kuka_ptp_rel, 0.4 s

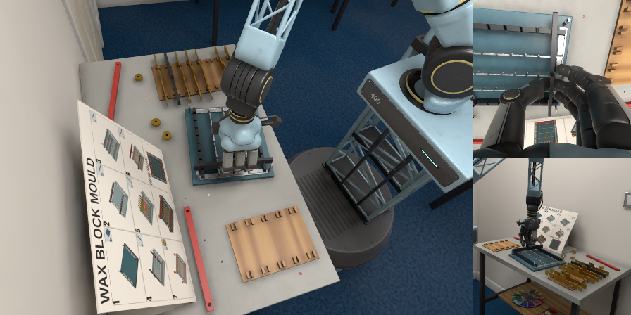R joints 55 43 51 126 -53 37 -38, 567 -105 875, 1 5 -100, 30 95 5, 3, tips 0 -15 177, 30 16 178, 0 11 177, -30 17 178. Torso joints 505. Camera 836 243 1610, -32 -40 -86, -88 46 11

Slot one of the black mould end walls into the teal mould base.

PTP_REL {A1 -1.00, A2 0.99, A3 -1.33, A4 -0.02, A5 -1.63, A6 -0.92, A7 1.25}
GRIP(0.0)
